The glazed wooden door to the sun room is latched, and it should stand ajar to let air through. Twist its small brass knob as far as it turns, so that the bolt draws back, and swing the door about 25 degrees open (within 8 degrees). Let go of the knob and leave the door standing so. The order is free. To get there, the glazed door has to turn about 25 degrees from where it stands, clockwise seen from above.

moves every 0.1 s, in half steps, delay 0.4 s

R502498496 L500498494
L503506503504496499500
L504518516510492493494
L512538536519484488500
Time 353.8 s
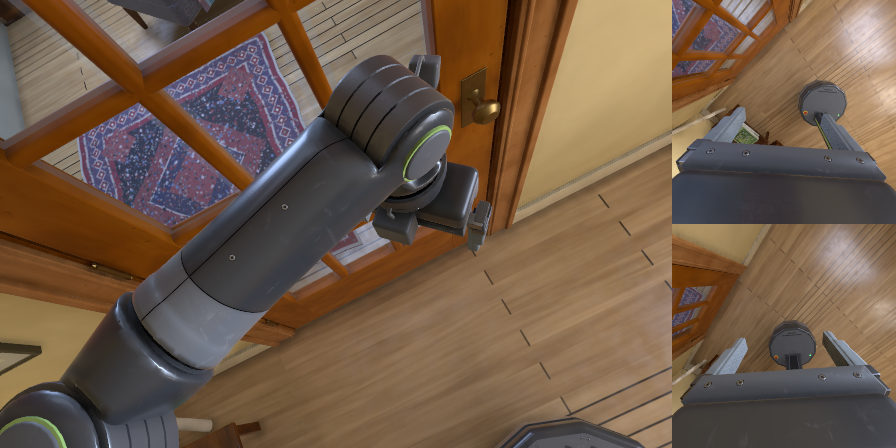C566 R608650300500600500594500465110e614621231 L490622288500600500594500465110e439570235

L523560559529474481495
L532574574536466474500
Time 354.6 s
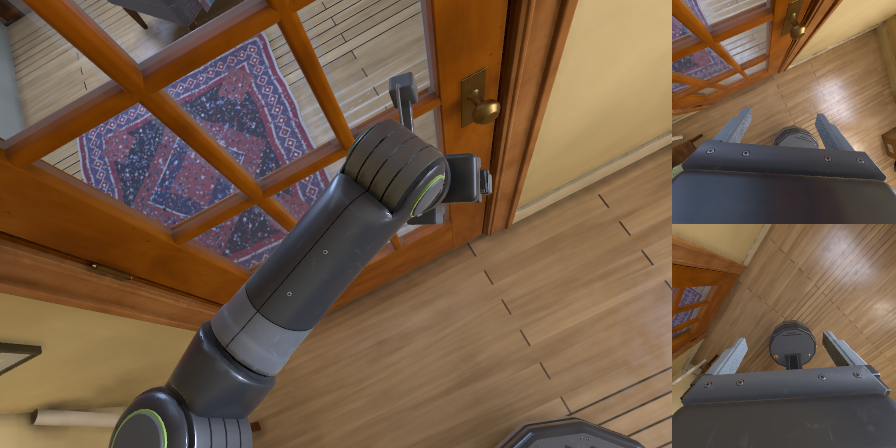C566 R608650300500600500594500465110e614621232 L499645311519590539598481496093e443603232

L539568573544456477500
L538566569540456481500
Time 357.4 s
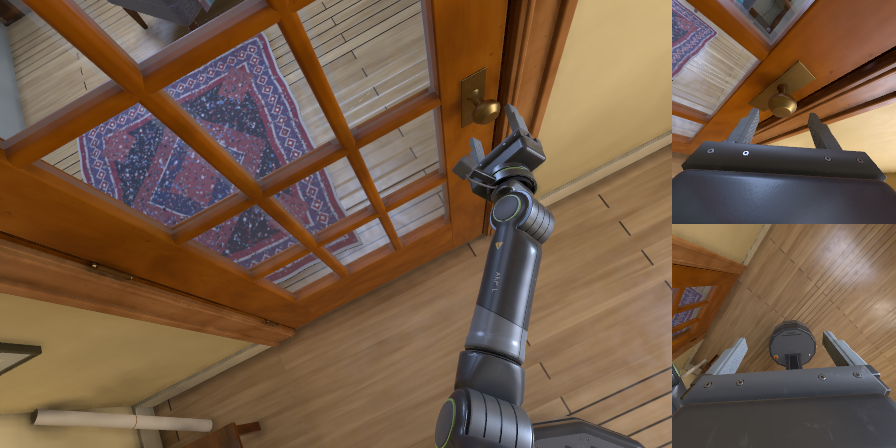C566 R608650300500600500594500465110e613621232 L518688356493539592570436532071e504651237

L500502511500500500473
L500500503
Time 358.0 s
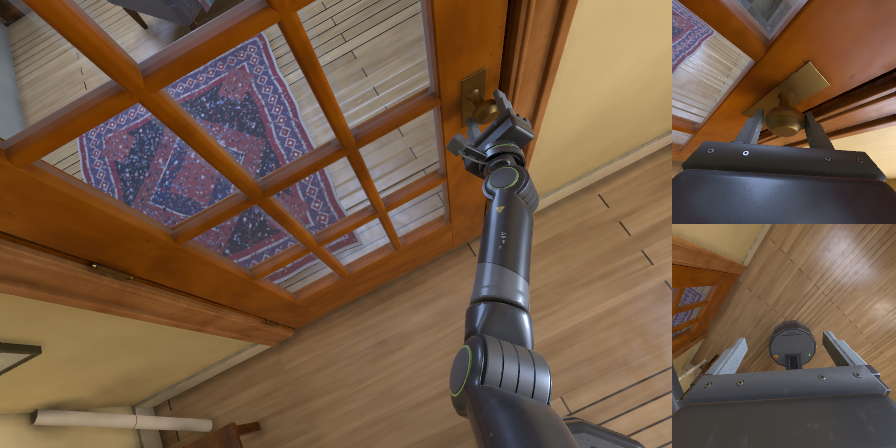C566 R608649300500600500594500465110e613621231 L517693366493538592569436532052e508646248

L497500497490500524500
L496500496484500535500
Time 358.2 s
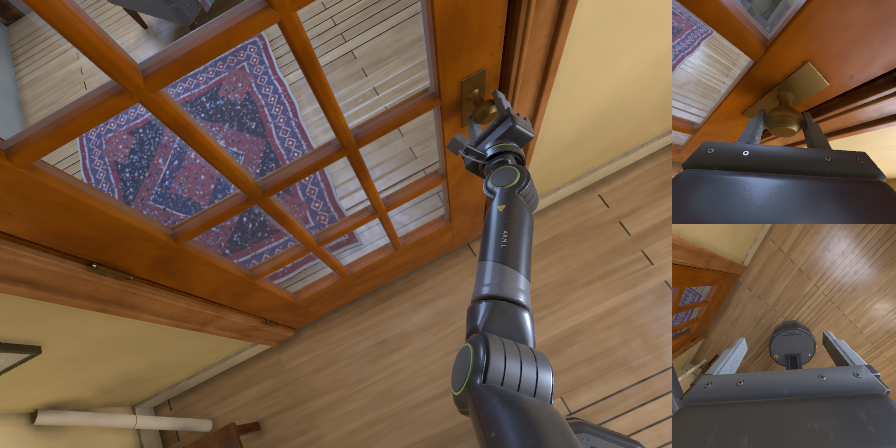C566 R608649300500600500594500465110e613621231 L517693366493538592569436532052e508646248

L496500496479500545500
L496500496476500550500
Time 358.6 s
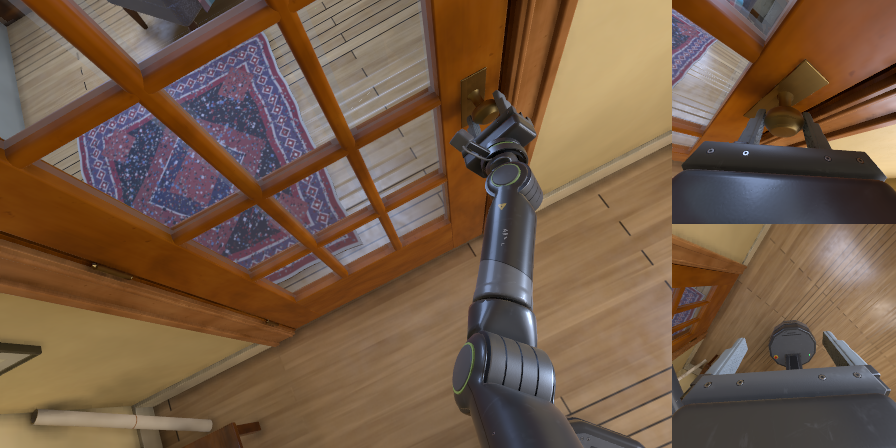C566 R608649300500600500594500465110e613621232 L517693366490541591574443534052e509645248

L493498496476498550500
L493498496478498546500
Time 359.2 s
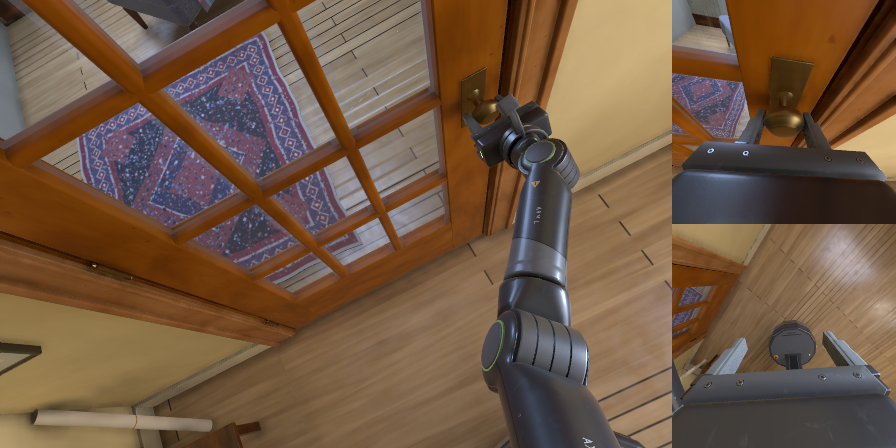C566 R608649300500600500594500465110e613621232 L515693366463550578591503541052e520641256

hold
hold
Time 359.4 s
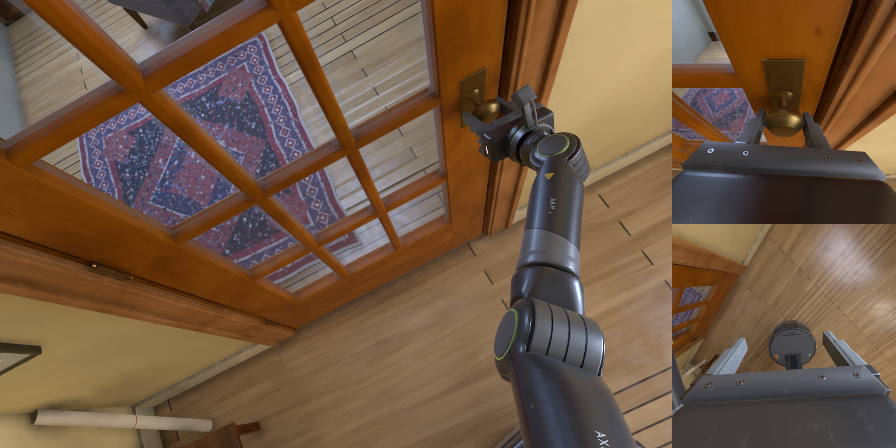C566 R608649300500600500594500465110e613621232 L515693365458549576590515541052e521640257

L500496492497502506500
L505496485
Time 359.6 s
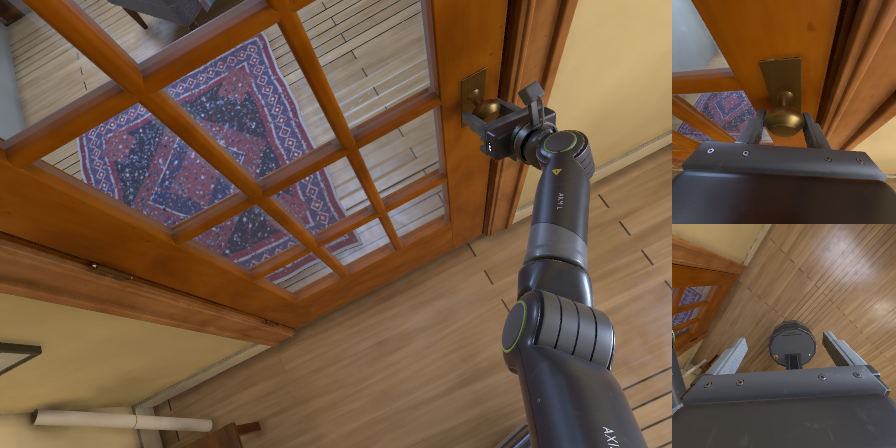C566 R608650300500600500594500465110e613621232 L515694365454548574589521541052e523639258

L512496466498506504500
L520496445498510504500
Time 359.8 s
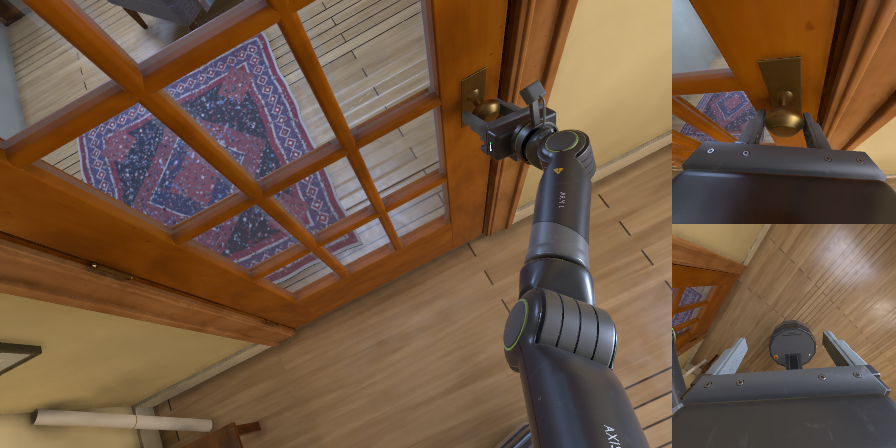C566 R608649300500600500594500465110e613621232 L515694365454548574589522541052e523639258

L527496424502512496500
R502496490 L532496414506514486500
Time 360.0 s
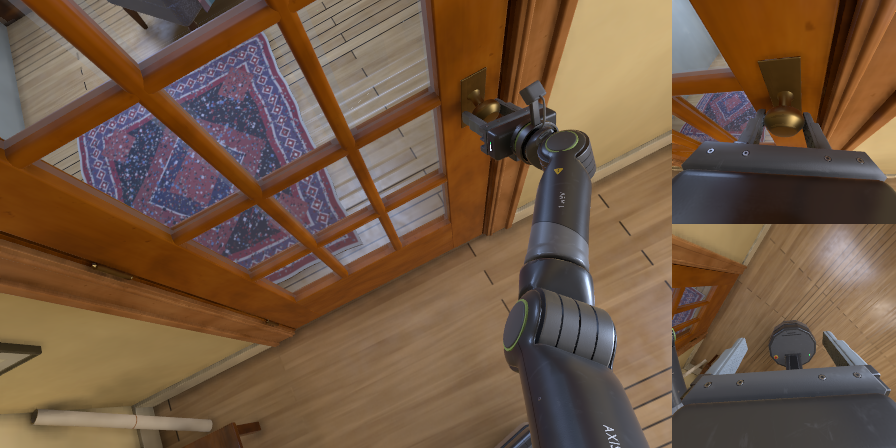C566 R608650300500600500594500465110e613621232 L515694365454549574589522541052e522640257

L530496410509514478500
L529496414511512473500
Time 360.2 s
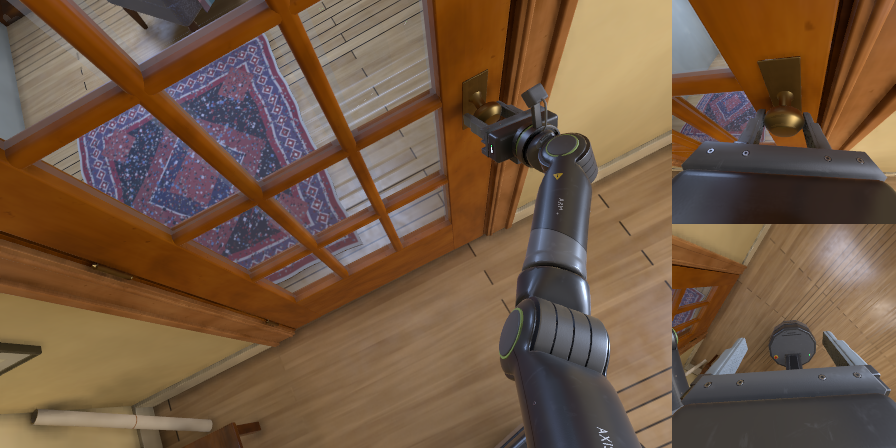C566 R608650301500600499594500465110e613621231 L516694363455548575589522540052e521642254

L525496419509512472500
L522496418511512471500
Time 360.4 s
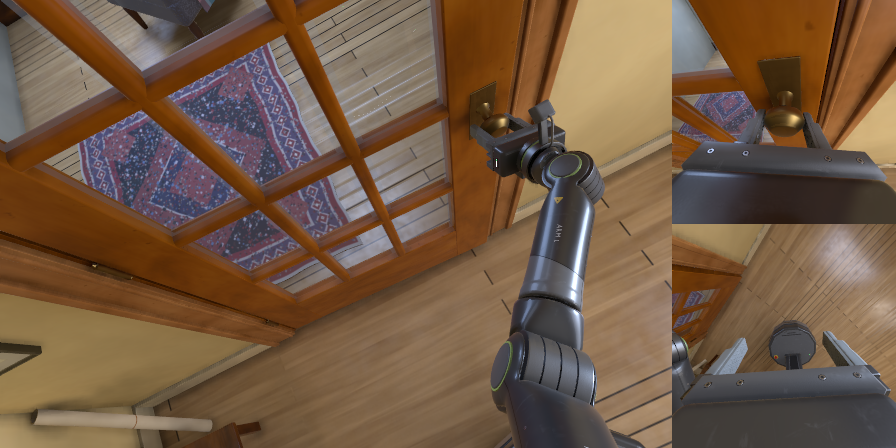C566 R608650300500600500594500465110e613622231 L520694353462549578592518534052e517652237

L522496416509512469500
R503498494 L520496411506512469500
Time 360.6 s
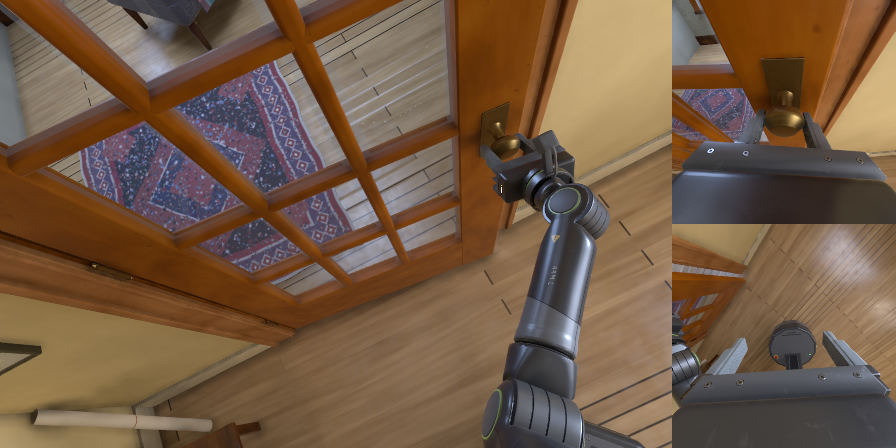C566 R608650300500600500594500465110e613621231 L523694342472550582596508528052e513657225

L518496408506512469500
L515496408505512470500
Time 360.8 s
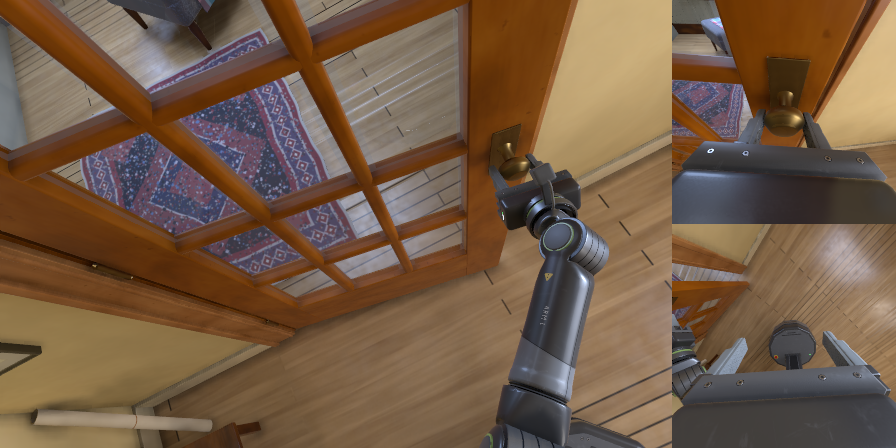C566 R608650300500600500594500465110e613621232 L526694333482550584597496523052e510659214

L512494411505512470500
L509494414504512469500
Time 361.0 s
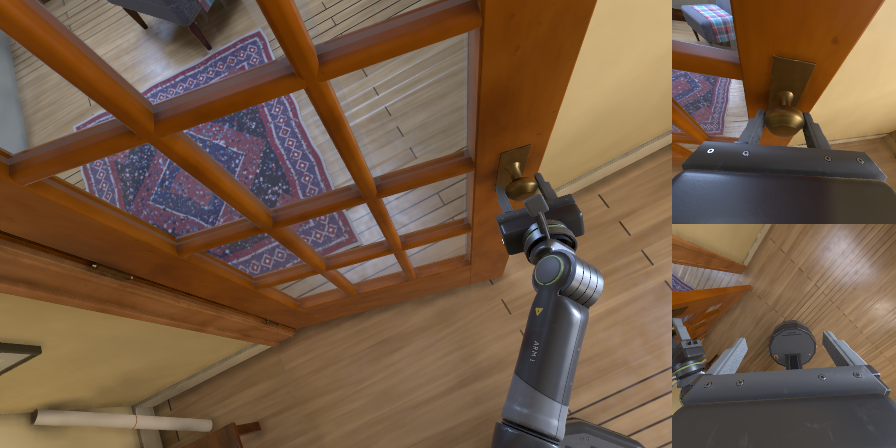C566 R608650300500600500594500465110e613621232 L528694323493549587597483518052e507660203

R501498499 L507494424502510470500
L506494436501508477500
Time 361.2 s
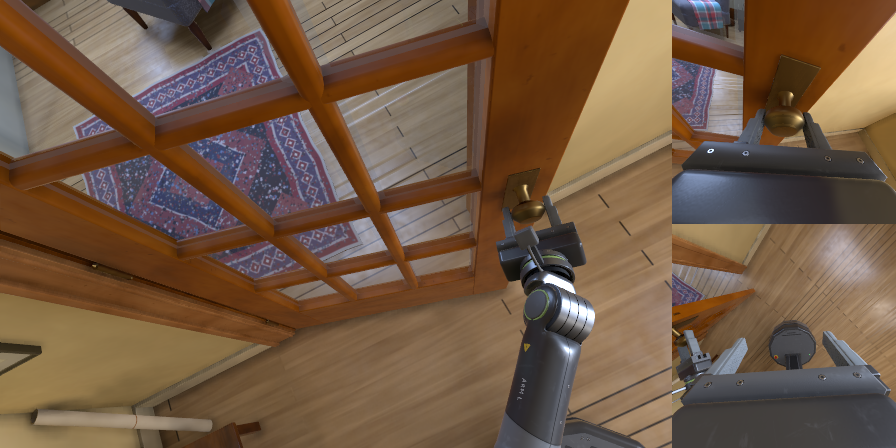C566 R608650300500600500594500465110e613621232 L529694315501548588596474513052e505660197

L505494456502504484500
L503494475500500489500
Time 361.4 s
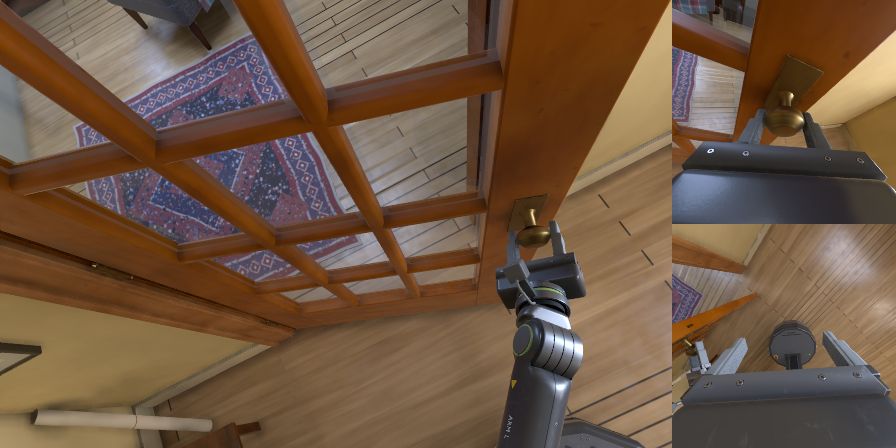C566 R608650300500600500594500465110e614621232 L530693302514546588592460506052e500657182

L503496489500498494518
L504496499500498497500
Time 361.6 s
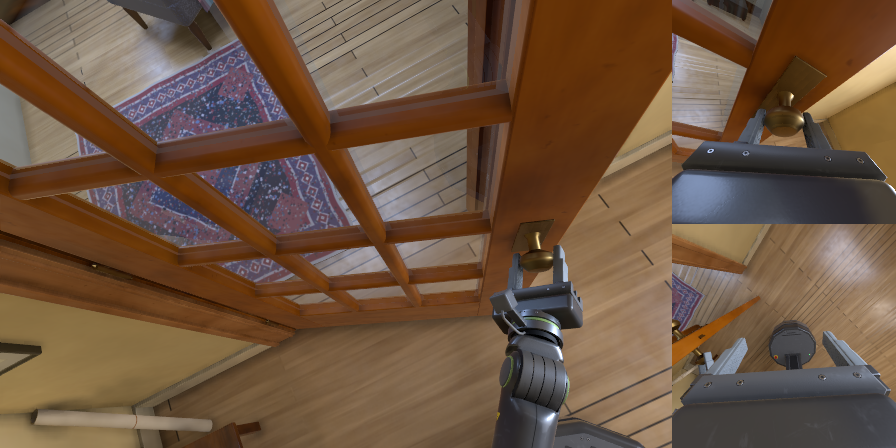C566 R608649300500600500594500465110e614621232 L531693293524543587587451501052e497655175

L504496499
hold
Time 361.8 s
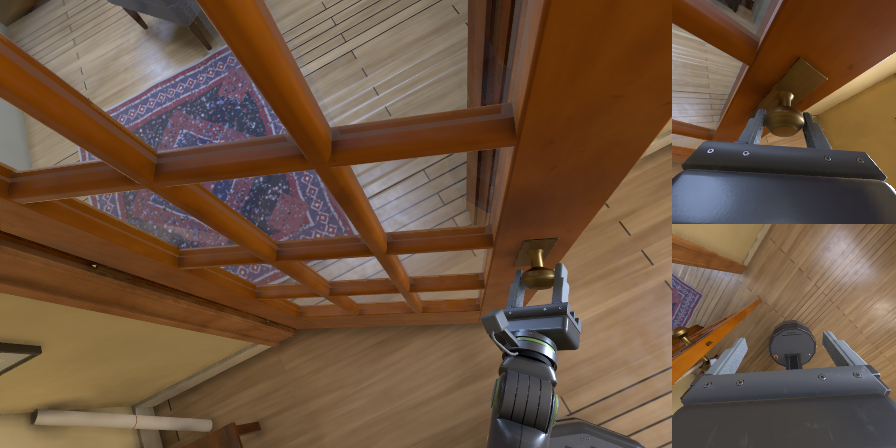C566 R608649300500600500594500465110e614621232 L531693289528542587584446499052e496654172

hold
hold
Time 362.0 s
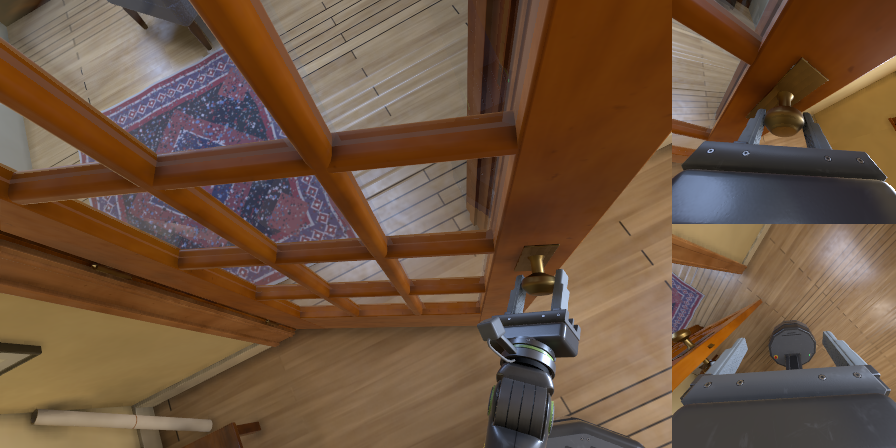C566 R608649300500600500594500465110e614621232 L531693288529541587584445499052e496654172

hold
L500498497
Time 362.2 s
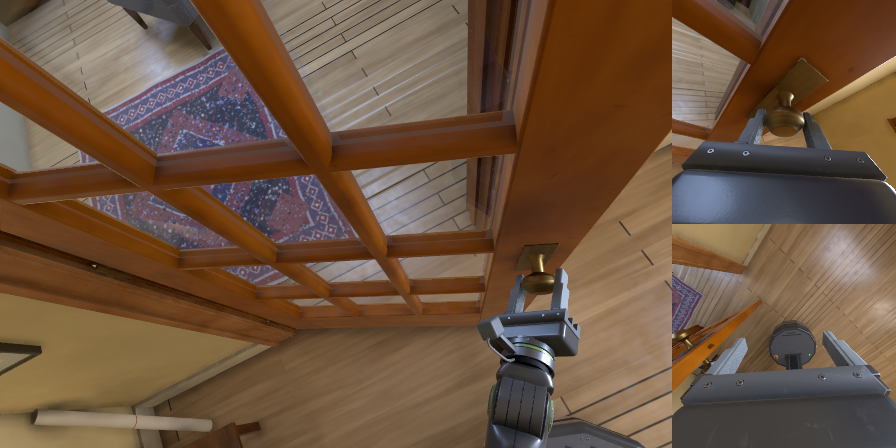C566 R608650300500600500594500465110e614621232 L531693289529541587583445499054e496654172

hold
hold
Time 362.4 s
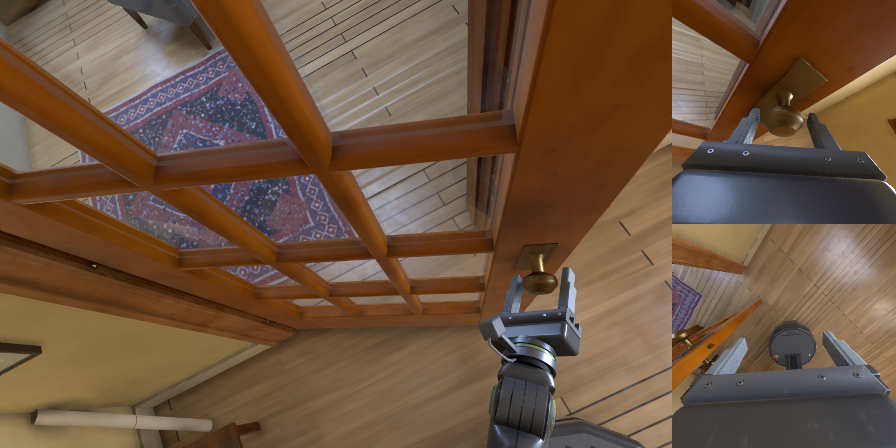C566 R608649300500600500594500465110e614621232 L531693288528541587583445499070e496654172

hold
L496488479501500501540
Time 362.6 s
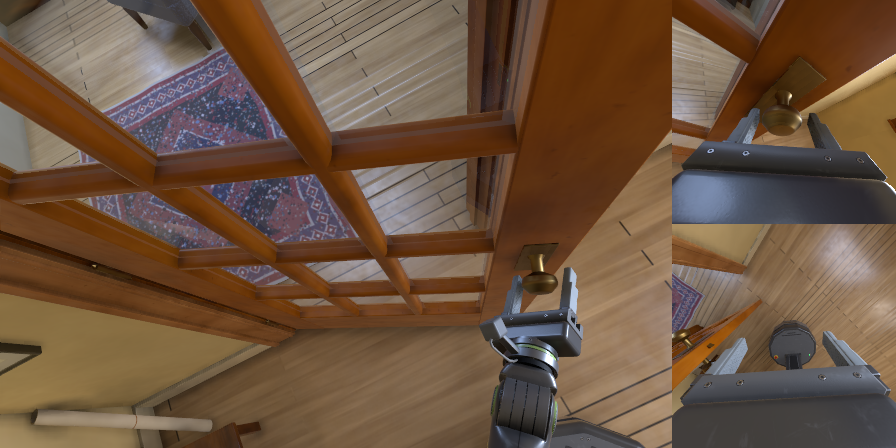C566 R608649300500600500594500465110e614621232 L531693288528541587583445499070e496654172

L490478457
L480468436500500500500
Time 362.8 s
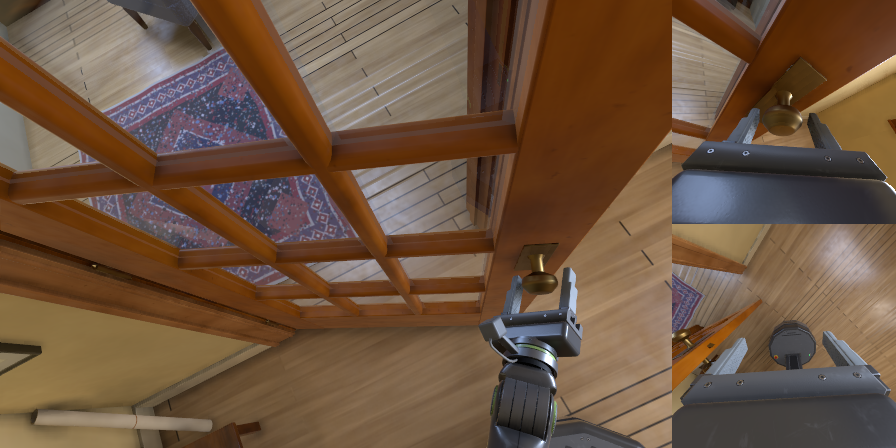C566 R608649300500600500594500465110e614621232 L531693288528541587583445499070e496654172

L478464425
L483470439
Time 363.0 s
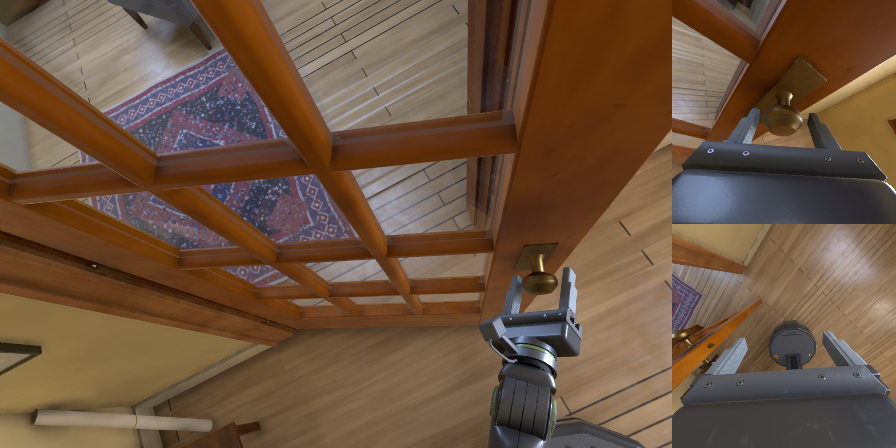C566 R608649300500600500594500465110e614621232 L531693288528541587583445499070e496653170

L490480463
R503500500 L496492484
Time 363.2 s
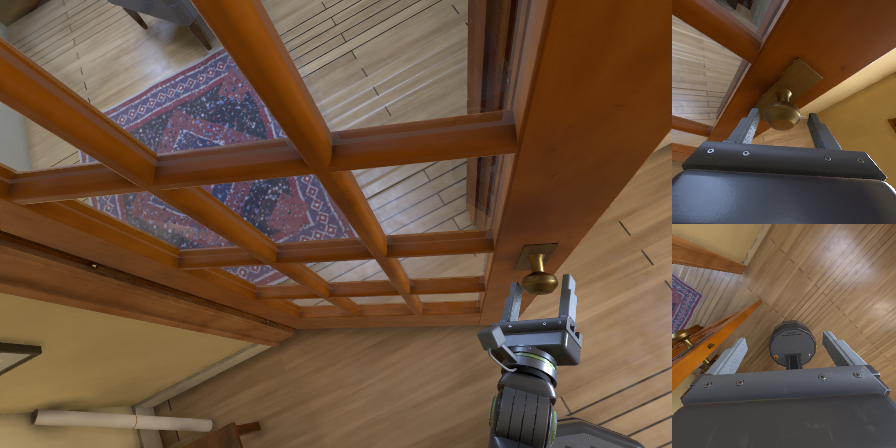C566 R608650300500600500594500465110e614621232 L529690282528541587584445499071e495650163

L502498496
hold
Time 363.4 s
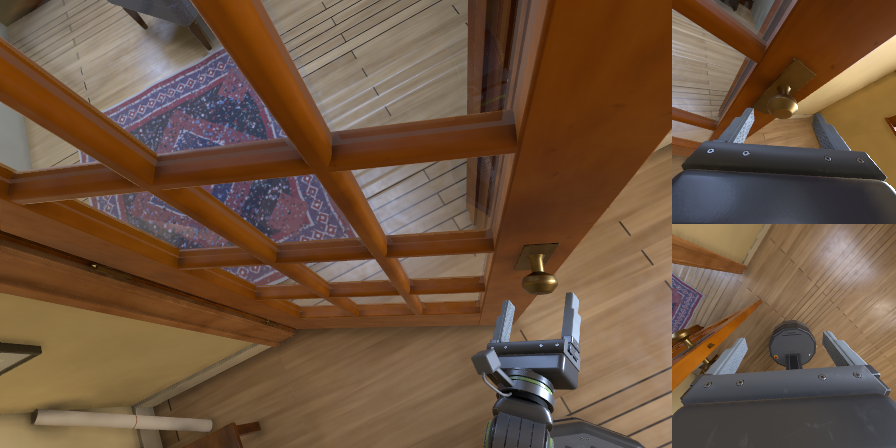C566 R608649300500600500594500465110e614621232 L527686274528541587583445500100e493646156

hold
hold
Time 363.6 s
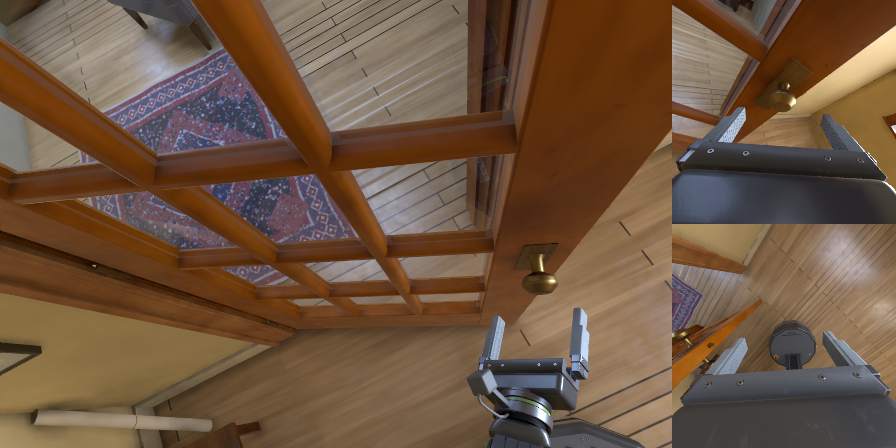C566 R608649300500600500594500465110e614621232 L526684271528541587583445499110e493645154

hold
hold
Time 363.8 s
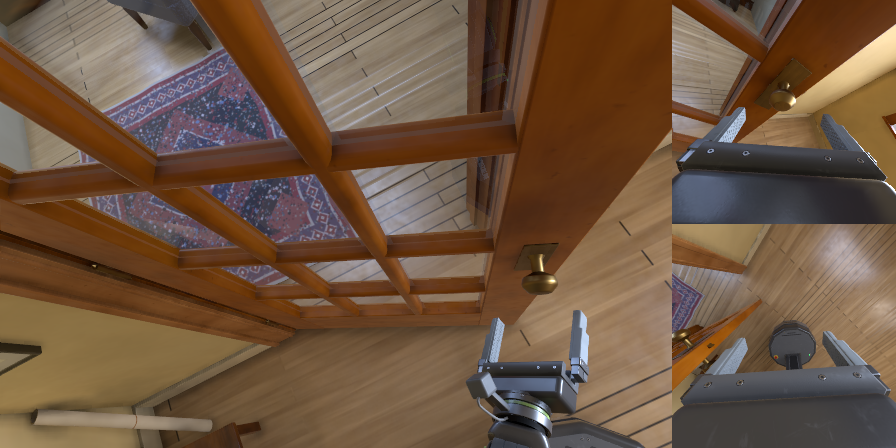C566 R608650300500600500594500465110e614621232 L526684271528541587583445499110e493645154

L500500497
hold
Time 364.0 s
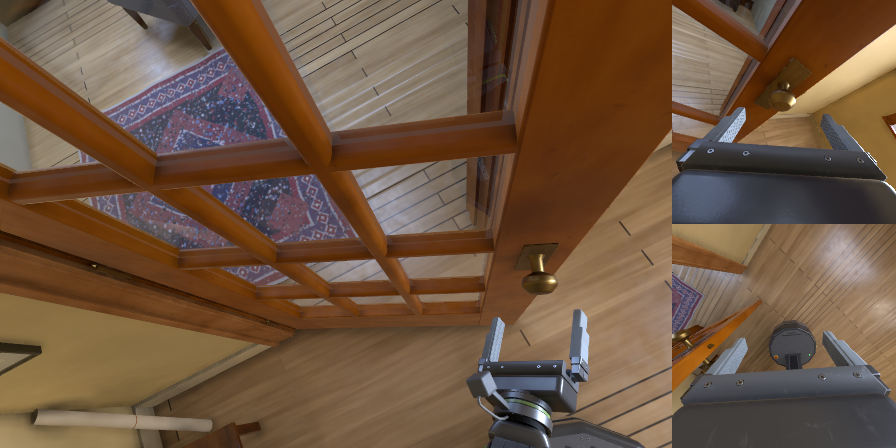C566 R608650300500600500594500465110e614621232 L526685271528541587583445499110e493645154

hold
hold
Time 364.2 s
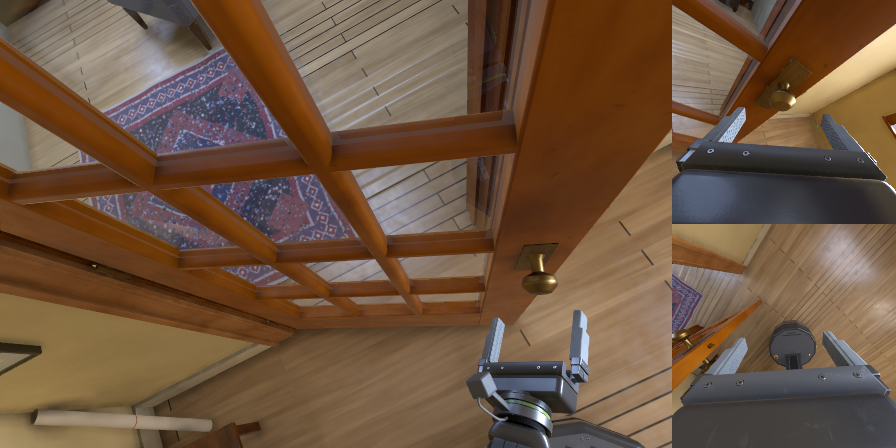C566 R608649300500600500594500465110e614621232 L526684271528541587583445499110e493645154

L502498496
hold
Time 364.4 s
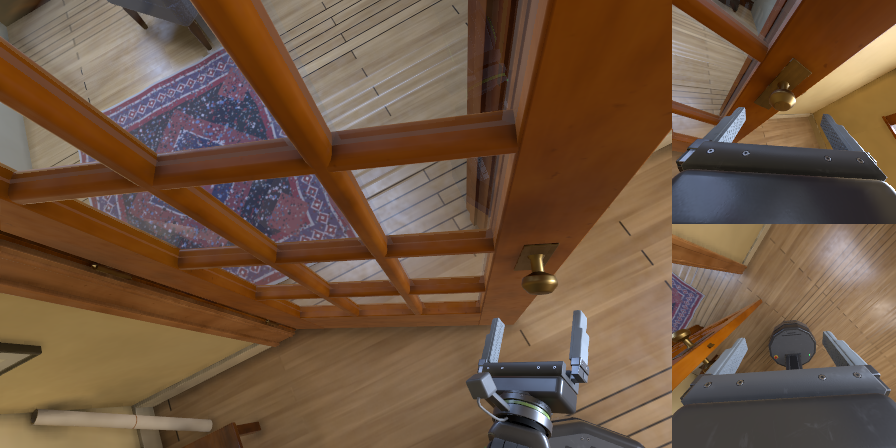C566 R608650300500600500594500465110e614621232 L526685271528541587583445499110e493645154

hold
hold
